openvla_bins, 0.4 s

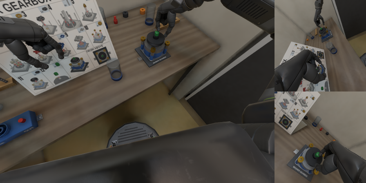R 110 -265 452, -3 40 91, -60 -74 31, 17, tips 15 24 125, 15 69 126, 6 43 74, -10 40 66, -22 39 60. L -258 -95 312, -2 40 92, -67 68 -31, 21, tips 15 -21 125, 15 -72 126, 6 -43 74, -10 -40 66, -21 -39 60. Base. Head -12 59. Camera 450, 3 -41 -91

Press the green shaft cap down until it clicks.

128 131 133 128 128 128 44 128 128 128 128 128 128 128 128 128 128 128 128 128 128 128 128 128 128 128 128 128 57 128 128 128 128 128 128 128 128 128 128 128 128 128 128 128 128 128 128 128 128
